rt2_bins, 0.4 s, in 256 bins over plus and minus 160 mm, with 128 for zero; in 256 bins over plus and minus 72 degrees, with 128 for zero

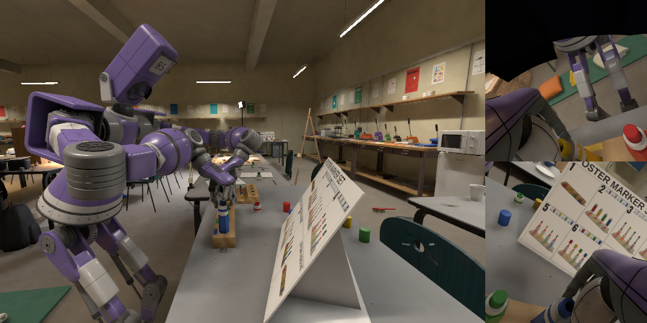R 476 -84 946, -1 1 -100, 99 -12 -1, 15, tips 15 26 124, 16 66 125, 7 45 63, -10 42 56. L 445 73 945, 1 -1 -100, 87 49 0, 14, tips 17 -25 124, 15 -65 126, 7 -45 63, -10 -42 56. Base. Camera 649 -716 1181, -17 97 -15, 99 17 -1

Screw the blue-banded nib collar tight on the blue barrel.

0 128 128 128 128 127 105 254 128 128 128 128 128 128 128 128 128 128 128 128 128 128 128 128 128 105 255 127 128 128 128 128 128 128 128 128 128 128 128 128 128 128
